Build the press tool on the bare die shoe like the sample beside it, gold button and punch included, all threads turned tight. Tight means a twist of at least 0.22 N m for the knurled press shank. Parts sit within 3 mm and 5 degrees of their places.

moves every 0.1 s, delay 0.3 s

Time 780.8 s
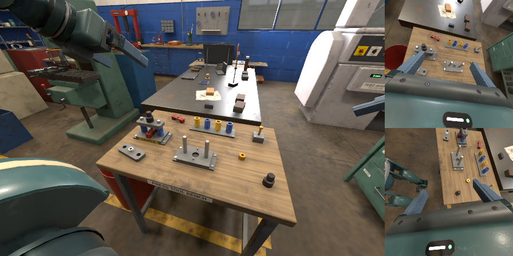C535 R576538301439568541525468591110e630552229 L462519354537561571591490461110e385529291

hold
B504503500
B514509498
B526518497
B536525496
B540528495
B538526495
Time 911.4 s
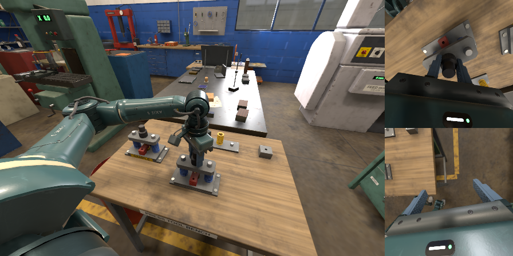C535 R613565282506591542599500487110e632547195 L506597342500600499448500585040e432551339

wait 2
L500495500
L500488500500500500540
L500479500500500500540e500489501
Re500501500 L499472500500499500540e501485502
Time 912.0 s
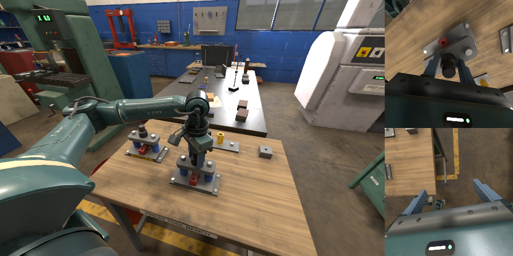C535 R613565282506591542599500487110e632547195 L506597342500600499448500586045e432550339

L495465500502496497540
L488462501504493495540
L476468503507490493535
L466480504508488491500
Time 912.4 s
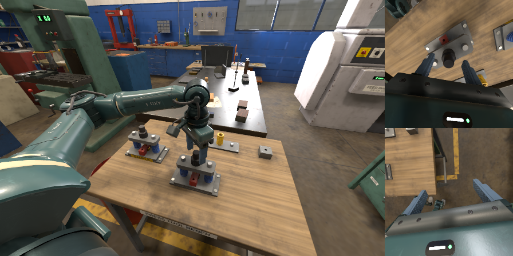C535 R613565282506591542599500487110e632546195 L506587342500600500448500585071e433546340

L460489505509487491500
L459493505509487491500
L460497505509488492500
L462499505509489494500
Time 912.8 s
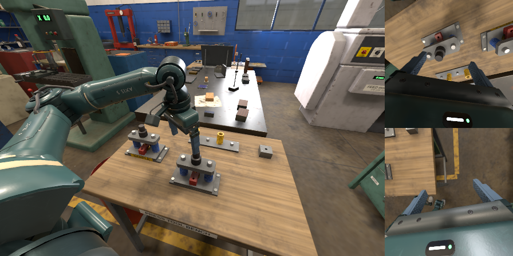C535 R613565282506591542599500487110e632547195 L493575344512598513433498575110e415542331

L471499504506493496500
L481500502503496498500
L491500501
hold
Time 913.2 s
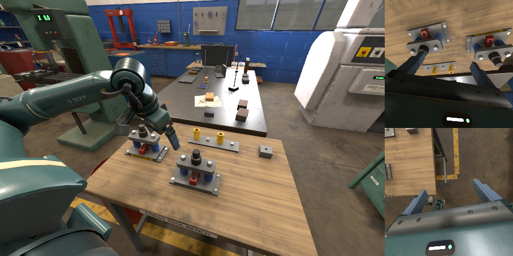C535 R613565282506591542599500487110e632547195 L478574346518595527423497563110e397541315

hold
hold
hold
hold
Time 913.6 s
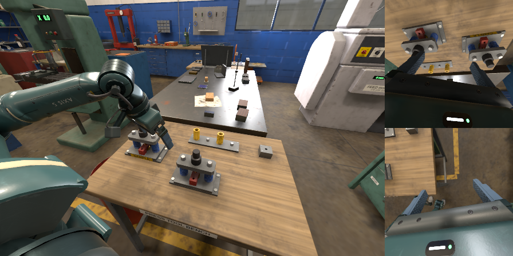C535 R613565282506591542599500487110e632547195 L475574346518594528422496562110e395541313

hold
hold
hold
hold
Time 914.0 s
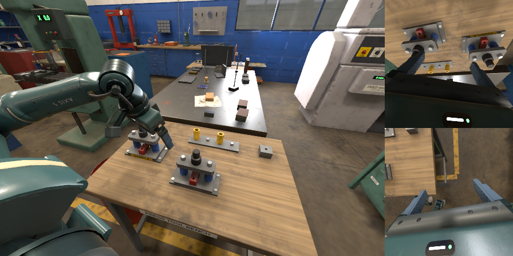C535 R613565282506591542599500487110e632547195 L475574346518594528422496562110e395541313

hold
hold
hold
hold
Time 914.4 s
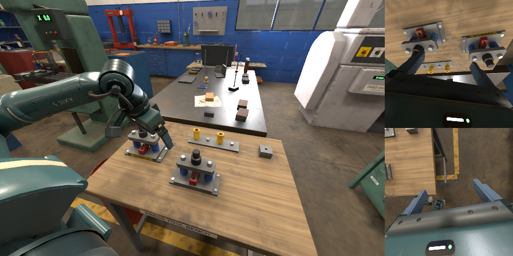C535 R613565282506591542599500487110e632547195 L475574346518594528422496562110e395541313

done
